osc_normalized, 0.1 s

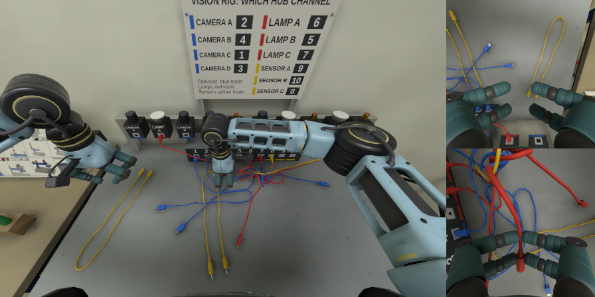R 423 -15 113, -2 -16 -99, -99 12 0, 0, tips 19 -8 108, 19 8 108, -19 11 108, -19 -12 108. L 345 288 236, -1 0 -100, 0 100 0, 25, tips 19 21 109, 19 -21 109, -19 -21 109, -19 21 109. Base. Head 0 47. Camera 133 2 576, 68 0 -73, 0 -100 0

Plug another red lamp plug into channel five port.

[0.039, -0.010, 0.010, 0.037, -0.013, -0.228, 1.00, 0.000, 0.000, 0.000, 0.000, 0.000, 0.000, 0.000, 0.000, 0.000, 0.000, 0.000, 0.000, 0.000, 0.000, 0.000, 0.000, 0.000, 0.000, 0.54, 0.000, 0.000, 0.000, 0.000, 0.000, 0.000, 0.000, 0.000, 0.000, 0.000, 0.000, 0.000, 0.000, 0.000, 0.000, 0.000, 0.000]
